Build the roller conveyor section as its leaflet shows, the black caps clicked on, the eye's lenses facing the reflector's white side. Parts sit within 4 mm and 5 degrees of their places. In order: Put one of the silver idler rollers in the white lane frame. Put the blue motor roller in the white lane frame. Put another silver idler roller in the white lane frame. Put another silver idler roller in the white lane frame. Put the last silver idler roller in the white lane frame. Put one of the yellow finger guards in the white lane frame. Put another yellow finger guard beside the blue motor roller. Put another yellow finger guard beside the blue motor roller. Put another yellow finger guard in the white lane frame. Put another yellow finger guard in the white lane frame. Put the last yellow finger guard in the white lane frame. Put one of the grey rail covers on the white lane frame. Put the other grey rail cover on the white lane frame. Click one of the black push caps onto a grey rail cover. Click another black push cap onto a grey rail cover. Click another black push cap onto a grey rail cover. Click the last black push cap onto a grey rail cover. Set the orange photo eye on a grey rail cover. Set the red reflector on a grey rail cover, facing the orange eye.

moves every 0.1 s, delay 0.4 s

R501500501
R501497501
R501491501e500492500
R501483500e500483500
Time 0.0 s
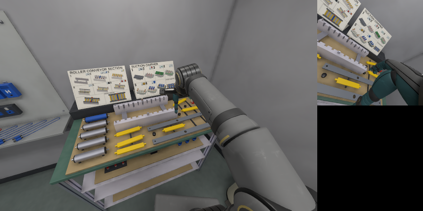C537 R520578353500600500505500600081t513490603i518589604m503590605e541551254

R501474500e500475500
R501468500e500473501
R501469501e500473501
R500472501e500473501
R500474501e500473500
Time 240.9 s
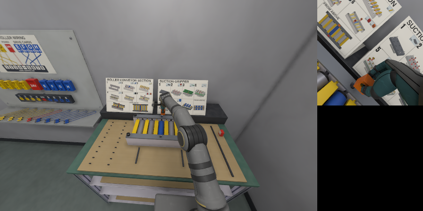C538 R510636416500600499506501600017t512524604i518553605m503554605e533581314

hold
hold
hold
R502500499
R503500499
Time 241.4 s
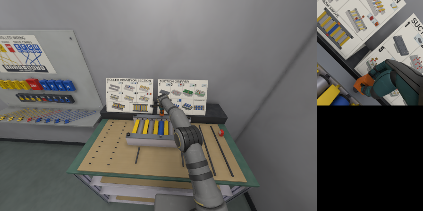C536 R507633416500600500508500600017t512524604i518553605m503554605e528579314

hold
hold
R501499500
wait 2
R500500500500501499500
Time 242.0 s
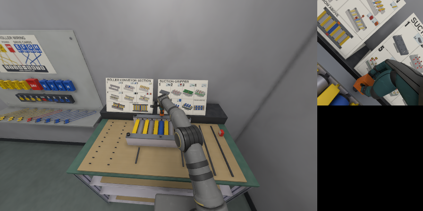C536 R507633415500600500508500600017t512524604i518553605m503554605e529579314

R499502500501501498500
R499504500
R500505500
R501506500
R501506500
R501507500
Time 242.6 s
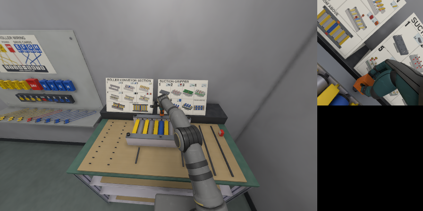C536 R507634416502600500509500600017t512524604i518553605m503554605e528579314

R501506500
R501507500
R501506500
hold
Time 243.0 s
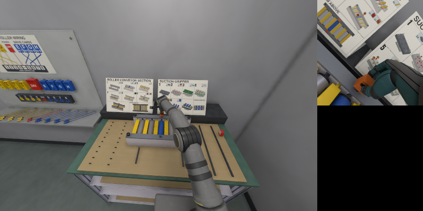C536 R507636416502600501509499600017t512524604i518553605m503554605e528580314

hold
hold
Rt502511497i499493498m500496498
Rt500502500i500498500m500499500
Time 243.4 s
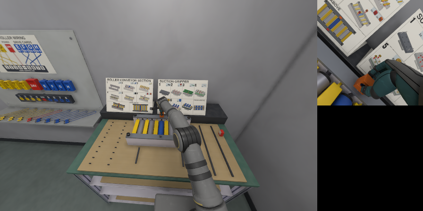C536 R507638416502600500509499600017t512524604i518553605m503554605e528580314

Rt500499500i500501500m500501500
Rt500499500i500501500m500502500
Rt500498500i500502500m500502500
Ri500502500m500502500
hold
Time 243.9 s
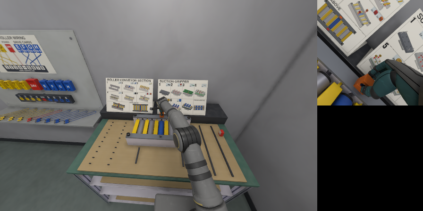C536 R507638416502600501509499600018t512524604i517554605m503554605e528580314

hold
R501497500t500498500i500503500m500503500
R501487500t500497500i500504500m500503500
R504478499m500503500
R516473496
R531475492t501498500i500502500m500502500
R549483488500501501500t501493500i500507500m500507500
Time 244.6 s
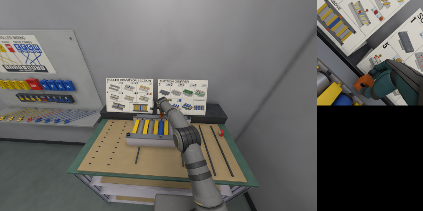C536 R507638416502600501509499600024t512521605i518557606m503558605e528580314

R559492485t500492500i500508500m500508500
R566500484t500493500
R567504484
R568506484499501500500
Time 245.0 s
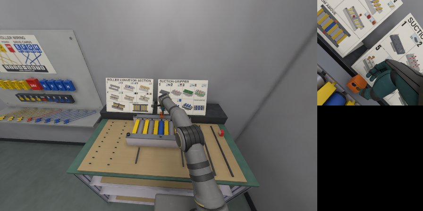C538 R513636416502600501509499600030t512518605i518561606m503561606e532582314

R567508484
R567509484
R566511484
R567512484e536499491
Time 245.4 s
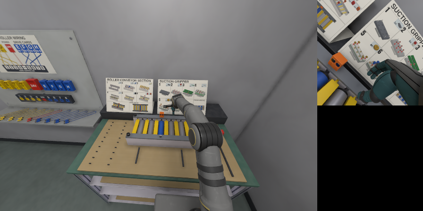C536 R532629410501600501510499600045t512511605i518568606m503568606e540567306

R567512484
R567513484500501500500
R565514484
R565515484500501501500
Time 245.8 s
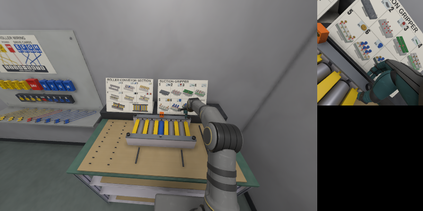C536 R555632404501600500510499599046t513510605i518568606m503569606e551563303

R565515485
R565517485
R564518485
R563519485500501500500
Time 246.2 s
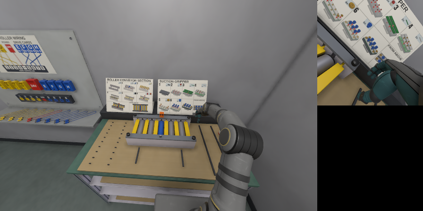C536 R578637399501600500511500599046t513510605i518568606m503569606e563564300

R561519485
R554519487
R545519489
R532518492
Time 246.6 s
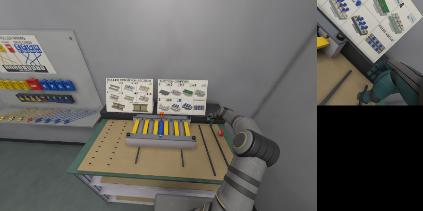C536 R603649392500600500511500599046t513510605i518568606m503569606e578577296

R522516495
R511510497
hold
hold
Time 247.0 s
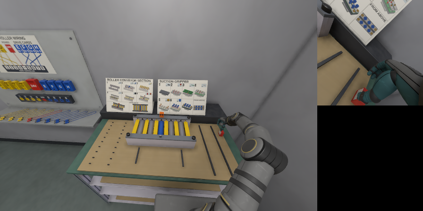C536 R619655388500600500512500599046t513510605i518568606m503569606e584584295

hold
hold
hold
hold
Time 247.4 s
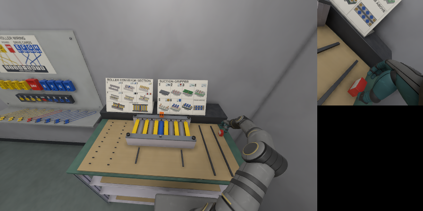C536 R625659386500600500512500599046t513510605i518568606m503569606e587588295

R498500501
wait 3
R500509500
R500518500499501500500t500503500i500497500m500497500
R500523500t500505500m500498500
